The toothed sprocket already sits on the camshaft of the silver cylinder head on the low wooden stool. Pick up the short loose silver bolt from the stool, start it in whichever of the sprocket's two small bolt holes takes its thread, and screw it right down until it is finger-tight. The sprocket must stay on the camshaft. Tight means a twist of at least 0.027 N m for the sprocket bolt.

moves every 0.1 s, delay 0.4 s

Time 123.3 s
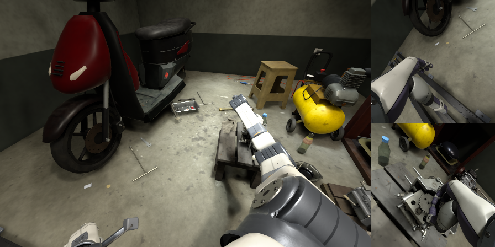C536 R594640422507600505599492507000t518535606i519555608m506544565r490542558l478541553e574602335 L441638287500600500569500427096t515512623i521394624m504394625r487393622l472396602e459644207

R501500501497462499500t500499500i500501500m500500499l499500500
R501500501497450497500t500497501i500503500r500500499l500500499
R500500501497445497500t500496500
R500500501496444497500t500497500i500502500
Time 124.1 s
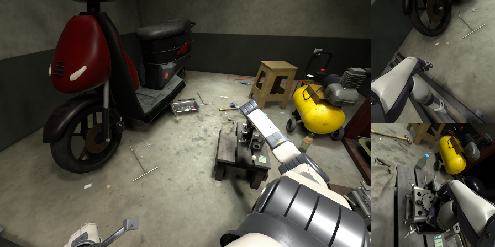C536 R595640423507600505569492572004t518532606i519558608m506544564r490542557l478541552e589603323 L441638287500600500569500427096t515512623i521394624m504394625r487393622l472396602e459644207

Rm500500506r500499504l500500503
R500500500i499502500m500499507l501499503
Rt500505500i500495500m500500507r500499507l501498507
hold
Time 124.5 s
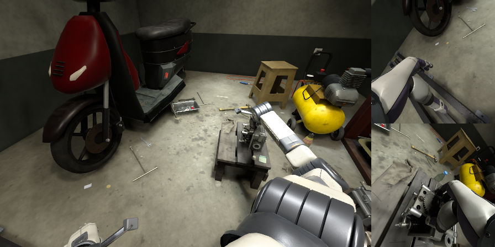C536 R595640423507600505537492592005t518531606i519559608m506544564r490542557l478541552e596601316 L440638287500600500569500427096t515512623i521394624m504394625r487393622l472396602e459644207

Rt500499500i501495500
Ri501495500
R500501500t500501499i500498499
Rt500504498i500497497m500500498r500500498l500500498
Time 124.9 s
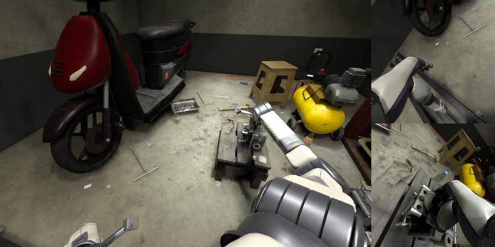C536 R595640423507600505537493593002t518534607i518558608m506543573r490540564l479539557e596601316 L441638287500600500569500427096t515512623i521394624m504394625r487393622l472396602e459644207

Rm500500497r500500497l501500497
Rt500503499i501497498m500500497
R500500499501511501500m500500497r500500497l501501497
R500500499502530502500m500500497r500500497e489502512
R500500499503546502500i500497499m500500497
